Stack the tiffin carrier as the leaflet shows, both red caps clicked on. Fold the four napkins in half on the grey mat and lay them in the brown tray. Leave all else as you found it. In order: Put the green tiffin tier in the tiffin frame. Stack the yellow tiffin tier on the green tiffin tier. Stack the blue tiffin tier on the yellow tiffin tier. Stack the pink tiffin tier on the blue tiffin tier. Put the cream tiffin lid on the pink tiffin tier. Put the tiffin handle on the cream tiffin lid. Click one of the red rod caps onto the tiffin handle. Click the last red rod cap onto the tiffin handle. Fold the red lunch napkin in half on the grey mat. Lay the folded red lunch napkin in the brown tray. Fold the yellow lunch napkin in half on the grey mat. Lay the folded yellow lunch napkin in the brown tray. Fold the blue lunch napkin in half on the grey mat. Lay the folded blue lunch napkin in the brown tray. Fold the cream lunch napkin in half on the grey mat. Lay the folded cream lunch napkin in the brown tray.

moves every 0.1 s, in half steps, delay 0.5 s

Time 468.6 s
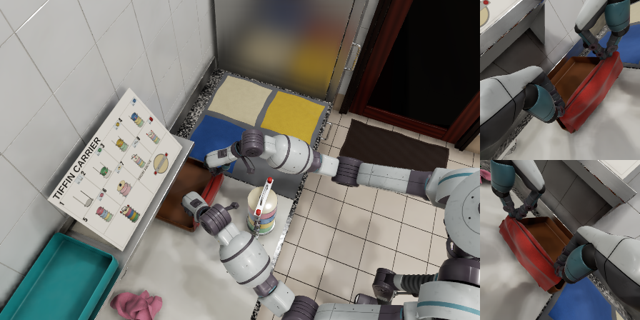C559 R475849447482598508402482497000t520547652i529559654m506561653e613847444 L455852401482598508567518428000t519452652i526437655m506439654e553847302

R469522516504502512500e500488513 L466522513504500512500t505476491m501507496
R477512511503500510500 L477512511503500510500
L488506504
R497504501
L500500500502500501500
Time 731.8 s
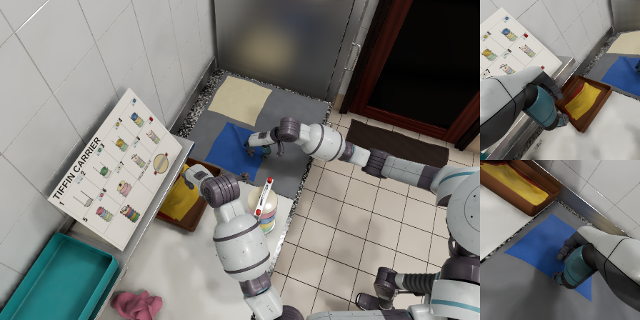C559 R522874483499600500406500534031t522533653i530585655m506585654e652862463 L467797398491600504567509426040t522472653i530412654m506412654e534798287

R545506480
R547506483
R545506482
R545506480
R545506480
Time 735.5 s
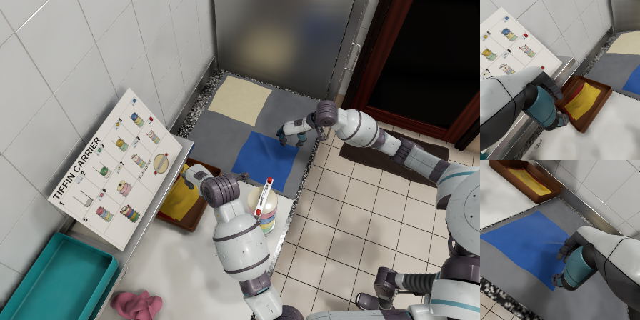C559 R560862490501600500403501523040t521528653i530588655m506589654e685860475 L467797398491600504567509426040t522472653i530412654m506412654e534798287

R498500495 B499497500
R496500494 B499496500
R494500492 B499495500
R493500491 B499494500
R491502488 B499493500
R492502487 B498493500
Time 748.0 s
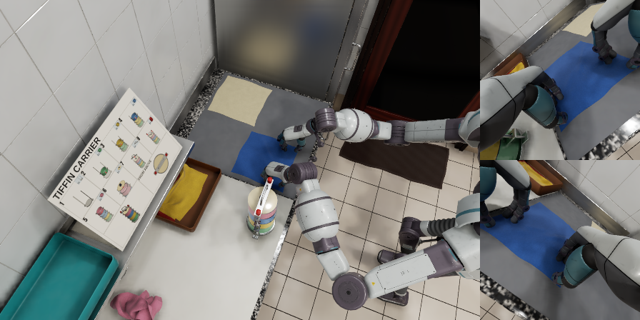C559 R561874491500600500403500523030t521533653i530582654m506586654e686871509 L541876447503600500584498445029t521466653i530412655m506420655e596838324

R507510498t500505500i500493500 L506508496t500496500i500499500m500498500
R507510498t500505500i500491499 L506508496t500496500i500499500
R509510499t500505499i500489498 L508508496
Rt500505500i500487498 Lt500496500i500499500
Rt500504500i500489498
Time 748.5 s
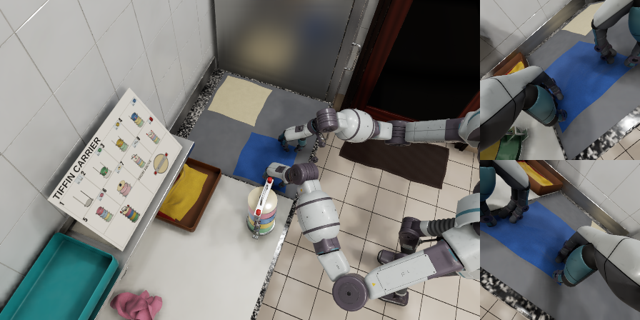C559 R562874491499600500403499523024t522538653i530577655m506586654e687871509 L542876446503600499584497445021t522461653i530413654m506425654e597839323

Ri500495498 L503508499t499497500i500501500
Rt500504500 Lt499497500i499500500
R503508499t500504500 Lt500497500i499500500
Rt500504500 Lt500497500i500501500
Rt500504500 Lt500497500i501500500
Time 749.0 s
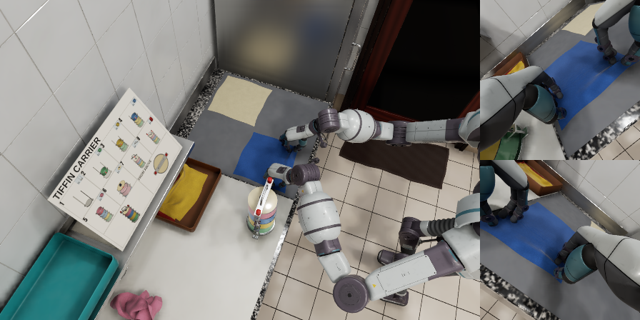C559 R563873491498600500403498524014t522545653i530572657m506586654e688872509 L543876445503600500584497445019t522456653i530408655m506424654e597839322

Rt500504500i500499500 Lt500497500
R499508502t500505498i500495499m500498500 Lt500497500
Rt501514495i500489497m500495499 Lt500497500
Rt502522491i499483494m500492498 Lt500497500
Rt503524490i499482493m500493498 Lt500499500i500501500
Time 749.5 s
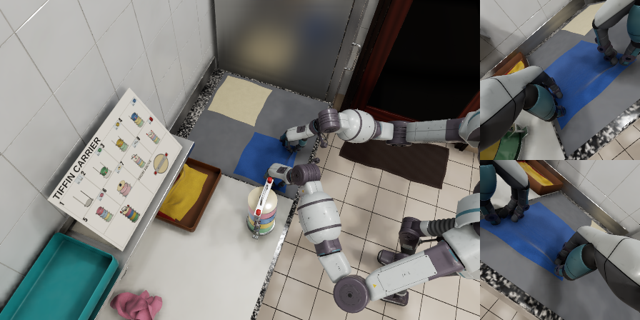C559 R564874490499600500403499523008t522550654i530570655m506586654e688872509 L544876445503600500584497445015t521451653i529407655m506424654e597839322

Rm500495499 Lt500494498i499505500m500502500
Lt501486495i499510499m500505499
Lt502479491i499515497m501507497
Rt506517493 Lt502482492i500515497m501507497
Lt501489495i500510498
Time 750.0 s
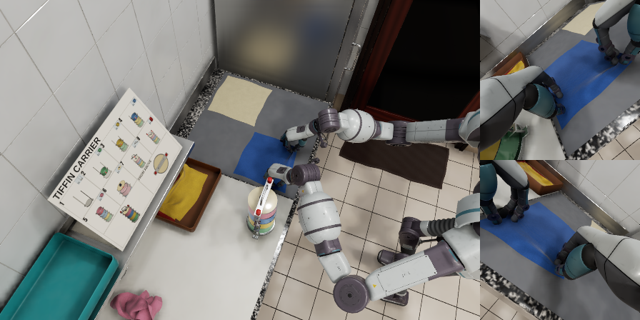C559 R564874491499600500403499523002t520552653i530569655m506580653e688872509 L544876445503600499584497445011t522447653i530407654m506424654e597839322

Lm500504499
Ri498482493
Lt498517506i500496501m500496502
Lt498513506i500499501m500499502
Li500501501m500502502
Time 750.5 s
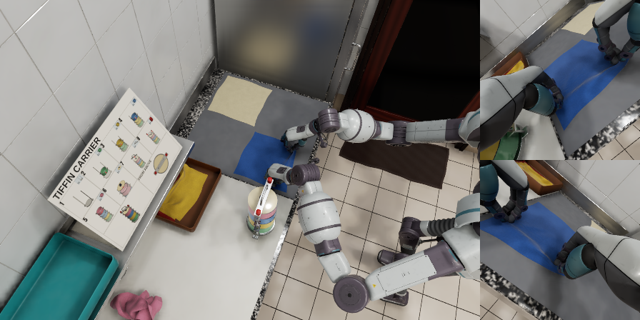C559 R564874491499600500403499523000t517558650i531568655m506577652e688872509 L544876445503600499584497445000t523431647i530417653m506430652e597839322

Rm500499500
Lt500506500i500511500m500499500
R499500504t507517494 L501502503500500500500t500515500i500509501m500495500
R501490504 L502496505t500518500i500504500m500489500
R499482502t507517493 L502492507499500502500t500517500i500497500m500489500
R500476500t507517493i500481492m500498499 L502486507t500514500i500490500m500489500
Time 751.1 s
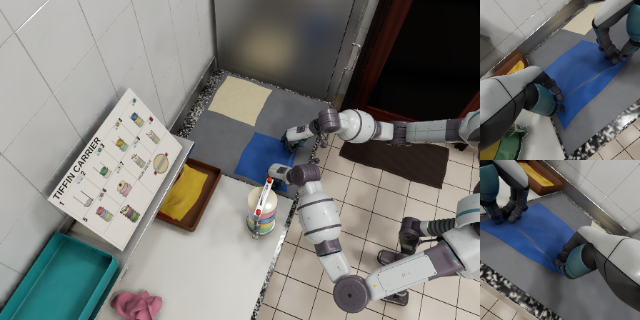C559 R563874490499600500403499523000t516558650i529568655m506577652e688872509 L544876445503600499584497445001t521444653i530417654m506429655e597839322

R500482500t508517493 L502490505t500512500i500488500m500490500
L501494503t500510500i500490500m500492500
Ri500485494
hold
hold
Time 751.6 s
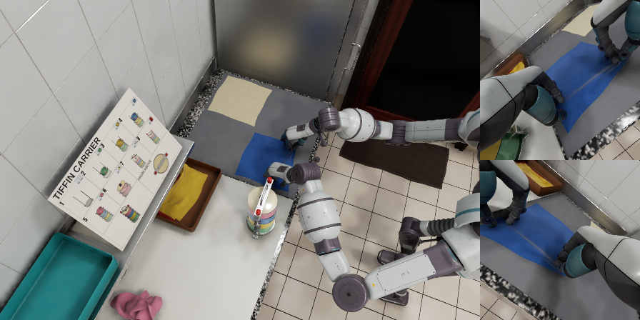C559 R563871491500600500403500523000t516559651i529567655m506577653e687871509 L544875446502600499584498445022t521463653i530421655m506419654e597839322

hold
hold
hold
hold
L500504500
L500510500
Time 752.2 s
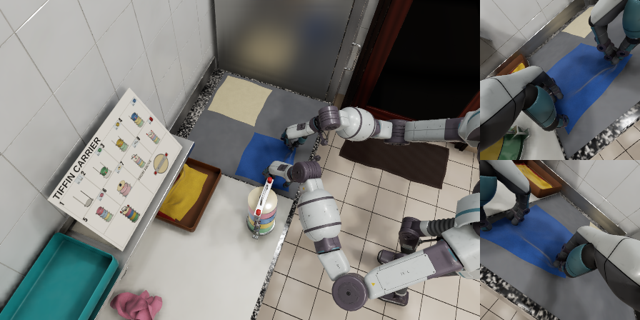C559 R563869491500600500403500523000t516561650i531563654m506577653e686870510 L544873447502600499584498445044t521474653i530410655m506410655e597838323

L500516500
L500514500
L500512500
L501510498
L501512498
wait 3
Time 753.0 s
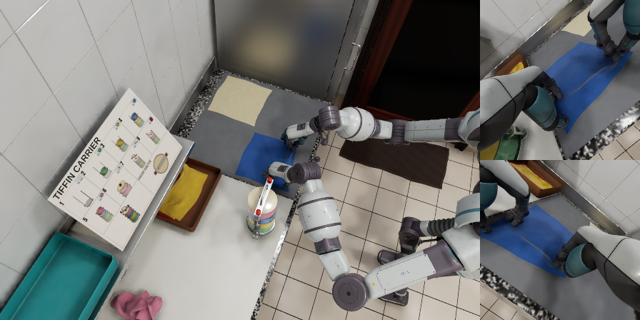C559 R563869491500600500403500523000t516561650i531563654m506577653e686870510 L544876447502600499584498445044t521474653i530410655m506410655e597839323

L501510498
Li501499500m500499500
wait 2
Li500499500
hold
L500510500498500499500
L500510500499500502500
hold
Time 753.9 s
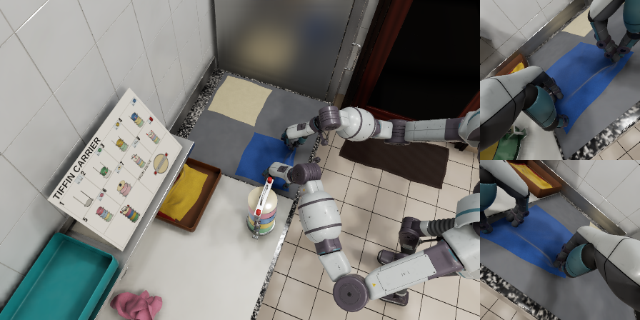C559 R564869491500600500403500523000t516561650i531563654m506577653e686870510 L544876446501600500584499445044t522474653i530410654m506410654e597840323

hold
L500510500
hold
Li500500501
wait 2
Lt500497500i500502500m500503500
L501510498500500500500t500495500i500506500m500505500
L503508499i500507500
Lt500494499m500505500
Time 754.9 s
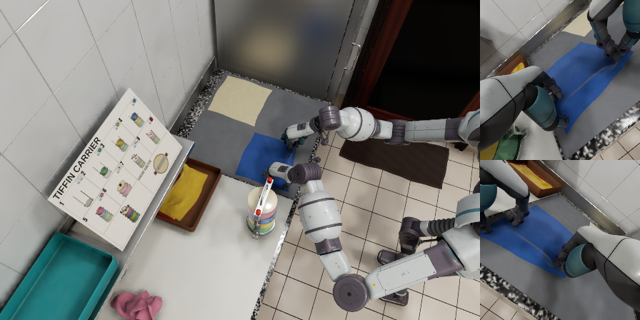C559 R564869491500600500403500523000t516561650i531563654m506577653e686870510 L544876447500600500584500445044t521475653i530410655m506409654e597840323

L503510497t500499500i500503499m500505500
L506510496t500501500m500505500
L508508494m500505500
L508508496m500505500
L506508496i500501500m500505500
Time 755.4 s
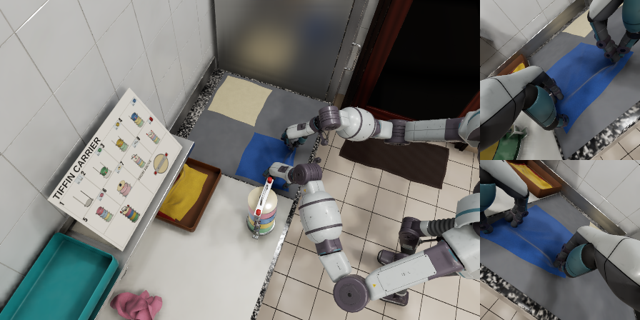C559 R564869491500600500403500523000t516561650i531563654m506577653e686870510 L544876446500600500584500445039t521472654i530412656m506414654e598840322

L506508496m500505500
L508510496i500501500m500505500
L508510496m500505500
L508508496m500505500
L508510496m500505500
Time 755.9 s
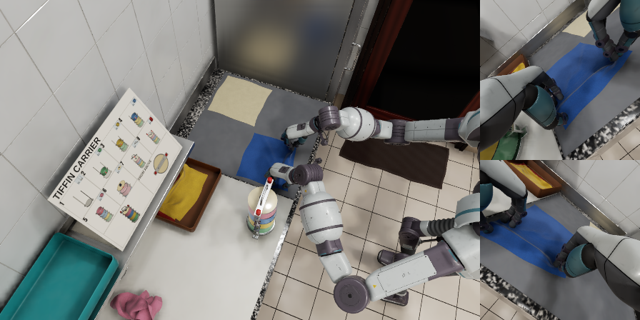C559 R563869491500600500403500523000t516561650i531563654m506577653e686870510 L545876446500600500584500445031t522469653i530413655m506422654e598840322

L508510496i500503499m500505500
L508508494m500505500
L508508494498502499500m500505500
Li500501500m500505500
L503508499m500505500
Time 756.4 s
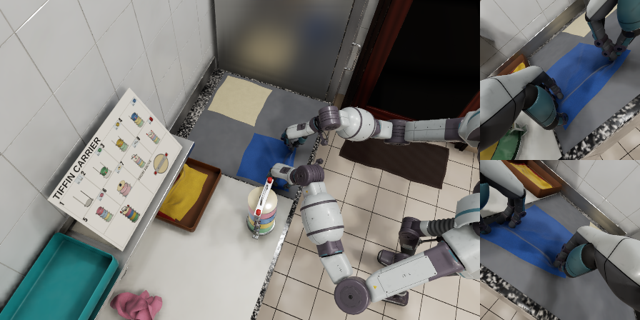C559 R563869491500600500403500523000t516561650i531563654m506577653e686870510 L546876445499600500584501445029t521470653i530410655m506429655e599840321

Lt500494499i500504499m500502498
Lt501485497i500511498m500505497
Lt502476494i499516496m500507496
Lt502477494
Lt502485496i500508498m501505498
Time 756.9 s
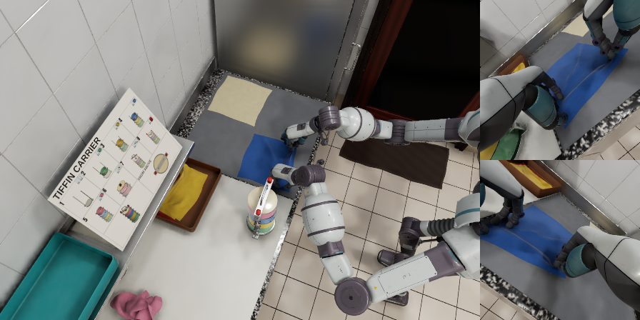C559 R564869491500600500403500523000t516561650i531563654m506577653e686870510 L547876445499600500583501445024t522468653i530412655m506436655e599840320

L500504500t501492498i500505499m501504499
Li500505500m500504499
Lt500494498i500505499m500504499
Lt500493498i500506499
Li500507498
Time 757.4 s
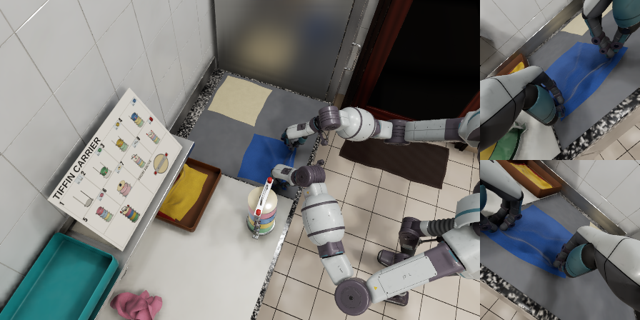C559 R563869491500600500403500523000t516561650i531563654m506577653e686870510 L547877444500600500583500445000t523448648i529427651m506443651e599840320

Lt499493498
R500496500 L500494500i500507498
R503490499 L499482502
R503484499 L499472502t500493498i500506498
R505482498500498500500 L499468502501498498500i500507498
R505482498 L499468502
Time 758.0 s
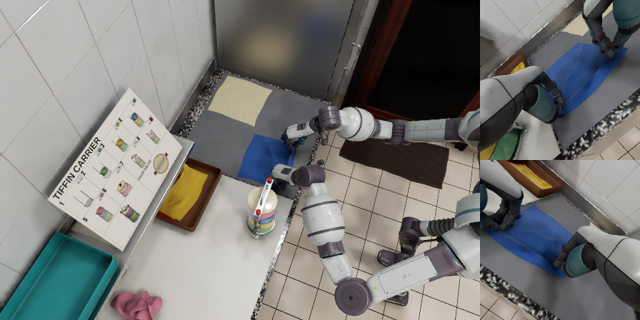C559 R563869491500600500403500523000t516561650i531563654m506577653e686870510 L547876445499600500583501445000t524445648i529429652m506445652e599840320

R503484499 L499472504t498511505i500496502m499494503
L499486502t498508505i500499502m499491503
Lt498507504m499491503
Lt498500501i500503500m500494501
Lt499497500i500505500
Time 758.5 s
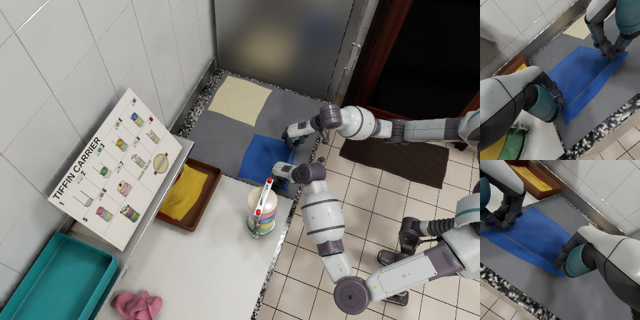C559 R564866490500600500403500523000t516561650i531563654m506577653e686870510 L547871445500600500584500445000t524443649i530430653m506446651e598839320

Lt500502500i500502500m500494500
Lt500507500i500498500m500491500
Lt500511500i500493500m500489500
Lt500512500i500490500m500489500
Lt500512500i500488500m500489500
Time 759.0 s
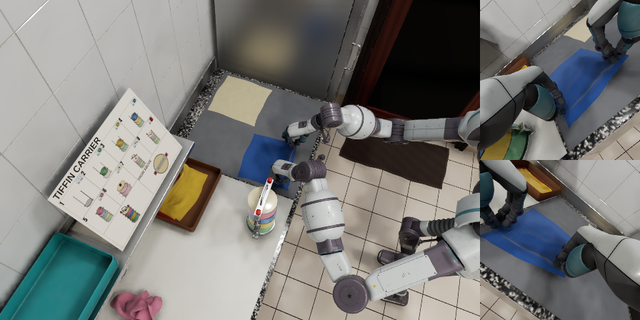C559 R564865490500600500403500523000t516561650i531563654m506577653e685869510 L547868445500600500584500445000t522450653i530429654m506436654e597838321

Lt500512500i500488500m500489500
Lt500512500i500488500m500489500
Lt500512500i500489500m500489500
Lm500492500
hold
